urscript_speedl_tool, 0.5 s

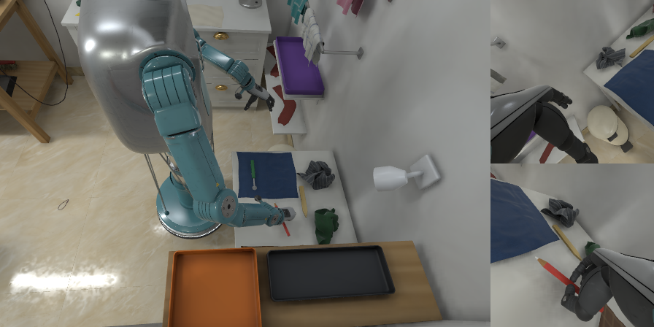R 237 1050 348, -1 100 0, 96 0 30, 0, tips 18 35 106, 19 56 108, 7 44 65. L 129 886 824, 0 100 0, -100 0 -7, 96, tips 15 12 123, 21 -106 124, 4 -106 125. Base. Camera 1079, 7 86 51, 100 -8 0

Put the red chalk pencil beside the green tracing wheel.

speedl(in_tool([0.138, -0.014, -0.022, 0.00, 0.00, 0.13]), a=5) # right
rq_move(255) # right
set_thumb([0.000, 0.000, 0.000]) # right
set_index([0.000, 0.000, 0.000]) # right
set_middle([0.000, 0.000, 0.000]) # right
speedl(in_tool([0.000, 0.000, 0.000, 0.00, 0.00, 0.00]), a=5) # left
rq_move(0) # left
set_thumb([0.000, 0.000, 0.000]) # left
set_index([0.000, 0.000, 0.000]) # left
set_middle([0.000, 0.000, 0.000]) # left
set_base([0.000, 0.000, 0.000])
